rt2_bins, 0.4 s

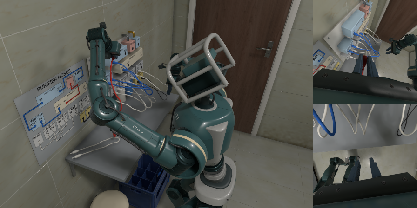R 299 -344 1052, 17 1 -99, 14 -99 1, 28. L 486 -71 1345, 18 -72 -67, -97 -23 -1, 13. Base. Camera -95 795 1763, 32 -77 -56, -92 -39 1

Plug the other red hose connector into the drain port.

0 128 128 128 128 128 128 191 130 130 152 126 129 148 254 128 128 128
